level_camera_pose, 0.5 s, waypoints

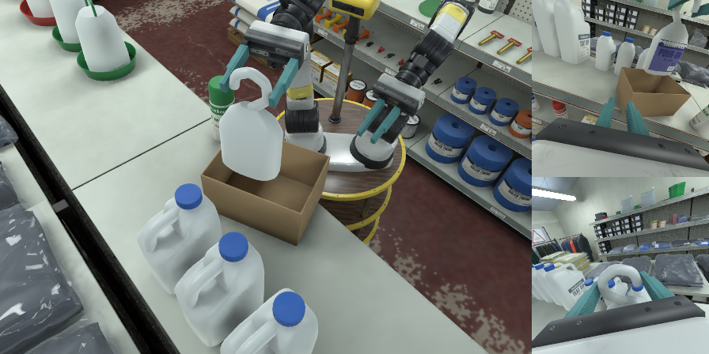R -22 434 554, -41 22 -89, -91 0 42, 83. L 246 635 657, -61 41 -68, -75 0 67, 26. Camera 2075, 1 77 64, 100 -1 0
R494609388459522411409500542083 L562659414439541432425500567026

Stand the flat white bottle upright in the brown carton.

R497609387458521412410500543073
